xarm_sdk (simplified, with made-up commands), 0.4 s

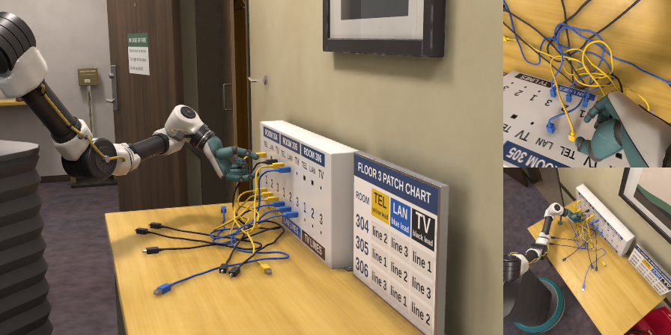R 554 -432 165, 27 -96 -1, 1 2 -100, 16, tips 15 25 124, 16 69 125, 6 43 74, -10 40 66, -21 39 60. Base. Camera -933 -1306 496, 84 50 -19, 51 -86 -2
arm.set_servo_cartesian([554.2, -432.3, 164.8, -90.7, 0.7, -164.4])
arm.set_gripper_position(139)
arm.move_thumb(15.1, 25.4, 124.0)
arm.move_index(15.6, 68.8, 125.2)
arm.move_middle(6.0, 43.3, 74.2)
arm.move_ring(-9.5, 40.2, 66.3)
arm.move_little(-21.2, 38.6, 60.4)
base.move(0.0, 0.0, 0.0)

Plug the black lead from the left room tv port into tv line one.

arm.set_servo_cartesian([514.3, -437.7, 136.6, -102.2, 9.1, -171.6])
arm.move_thumb(15.0, 25.6, 124.0)
arm.move_index(15.5, 69.2, 125.3)
arm.move_middle(5.9, 43.3, 74.3)
arm.move_ring(-9.5, 40.3, 66.3)
arm.move_little(-21.2, 38.6, 59.4)
base.move(0.0, -0.1, 0.0)
